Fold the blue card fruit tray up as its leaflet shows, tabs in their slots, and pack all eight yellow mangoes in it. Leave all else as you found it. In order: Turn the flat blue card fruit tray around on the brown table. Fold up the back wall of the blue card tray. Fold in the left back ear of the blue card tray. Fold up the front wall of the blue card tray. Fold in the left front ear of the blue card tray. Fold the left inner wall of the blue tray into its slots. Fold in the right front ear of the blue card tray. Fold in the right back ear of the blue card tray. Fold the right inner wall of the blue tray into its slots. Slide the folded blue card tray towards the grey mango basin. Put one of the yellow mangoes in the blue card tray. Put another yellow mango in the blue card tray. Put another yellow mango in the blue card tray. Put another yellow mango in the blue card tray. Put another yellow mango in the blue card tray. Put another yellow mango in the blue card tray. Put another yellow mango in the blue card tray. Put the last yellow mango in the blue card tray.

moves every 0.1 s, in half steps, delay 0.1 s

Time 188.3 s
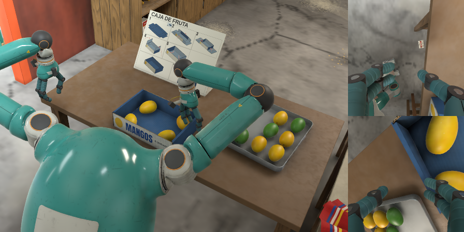C541 R535735513521597486450523584063t500460646i512540647m488539647e576672474 L392723537500600500556500583039t500529645i512473646m488473646e332687498

R629500491504472512500e558538396
R629500491504472512500e543534403
R629500491506474513500e530528409
R628500490506474513500
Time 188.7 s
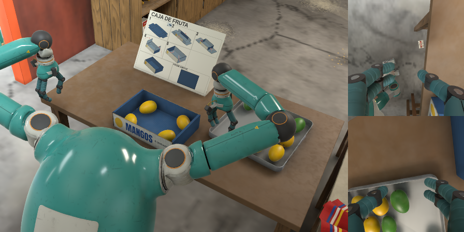C541 R564735511513599493432513572063t500460646i512540647m488539647e590680451 L392723537500600500556500583039t500529645i512473646m488473646e332687498

R627498492506472513500
R626500494506472513500
R620508493505474510500
R585534495504482508500
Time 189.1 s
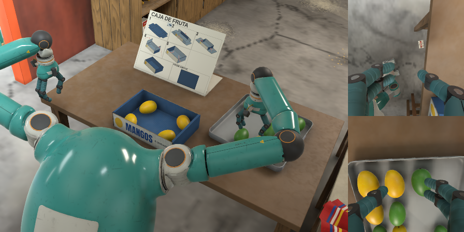C541 R592735510503600499418503557063t500460646i512540647m488539647e593685437 L392723537500600500556500583039t500529645i512473646m488473646e332687498

R543556499503490503500
R515542499
R504514500
hold
